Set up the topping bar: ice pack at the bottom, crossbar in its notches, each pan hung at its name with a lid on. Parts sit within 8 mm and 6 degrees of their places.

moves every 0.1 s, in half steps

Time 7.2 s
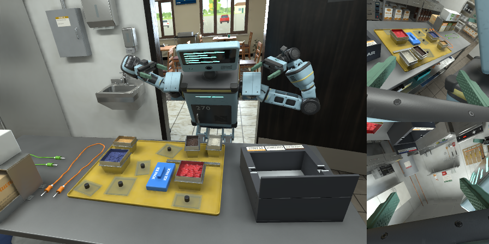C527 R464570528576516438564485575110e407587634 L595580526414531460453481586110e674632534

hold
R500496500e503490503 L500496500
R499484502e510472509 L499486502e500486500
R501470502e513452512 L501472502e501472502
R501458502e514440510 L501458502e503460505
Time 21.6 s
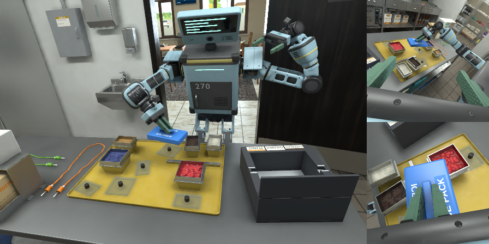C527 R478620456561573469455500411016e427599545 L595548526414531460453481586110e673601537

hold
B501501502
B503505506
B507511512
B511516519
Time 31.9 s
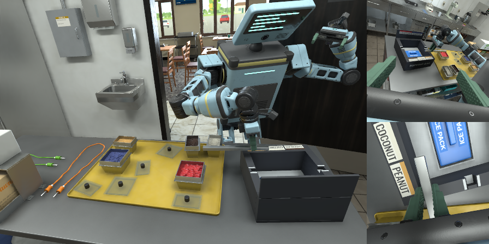C527 R565630427516599499489501401016e493595473 L669548518438531428422481560110e736601560

R597500448
R598500446498496499500
R598502446498494499500
R595504447498494499500
R593508449500496500500
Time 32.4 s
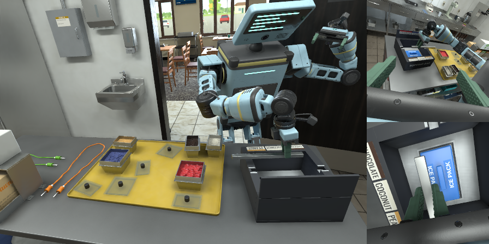C527 R591630413517599500494501400016e522592464 L669548518438531428422481560110e736601560

R588510452500496500500
R571516459
R552522469
R528518481
R508508494498500501500
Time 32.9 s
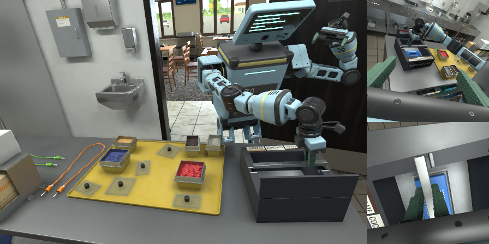C527 R606634405516599500496501400016e548587464 L669548518438531428422481560110e736601560

hold
R496500499
hold
R497500497
R493500496
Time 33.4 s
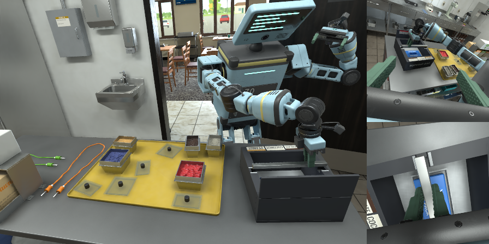C527 R605635404516599500496500400016e548587464 L669548518438531428422481560110e736601560

R490506497499500502500
R490514499500500508500
R494522500501500513500
R500522500499500510500
R508518500
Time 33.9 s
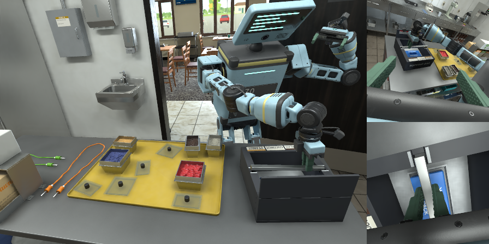C527 R604639404510600499496500400016e551588465 L669548518438531428422481560110e736601560

R511514499500502500500
R508510500499500496500
R502506501500500492500
R500506500500500492500
R498506499500500494500
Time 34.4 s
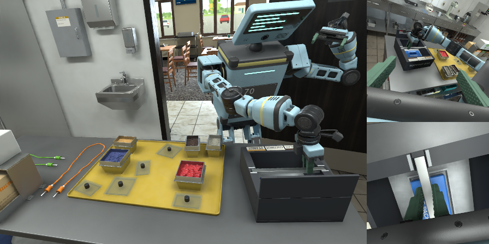C527 R605641404515599499495500400016e549590465 L669548518438531428422481560110e736601560

hold
hold
R498504499501500498500
hold
R498504499501500498514
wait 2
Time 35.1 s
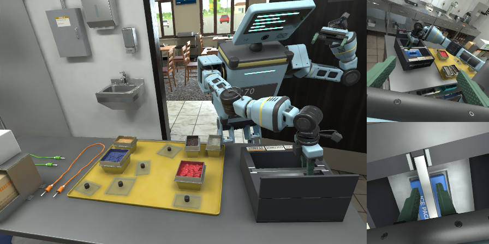C527 R605642404516599499495500400030e548591465 L669548518438531428422481560110e736601560

hold
R500498500
R499478502
R496450501
R471446507499504498500
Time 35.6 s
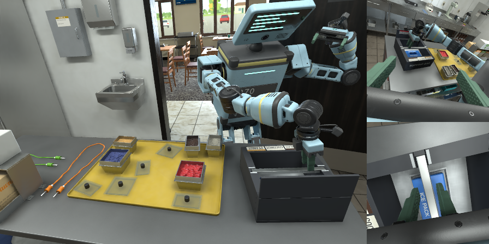C527 R604635404517599499495500400030e547588464 L669548518438531428422481560110e736601560

R439462518499510496500
R419480523502518494514
R421488522500526492500
R428494520499534489520
R435498519499536489500
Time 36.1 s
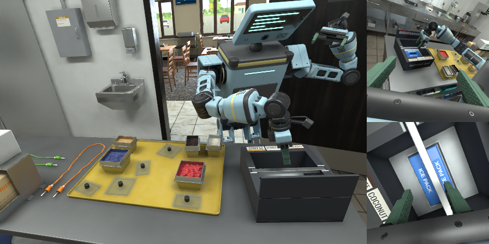C527 R584630410523597492472499404057e518593464 L669548518437531428422481560110e736601560

R435500517499536489512
R436500515497536489500
R436500515494536490513
R436502515494536490500
R436502515494536490512
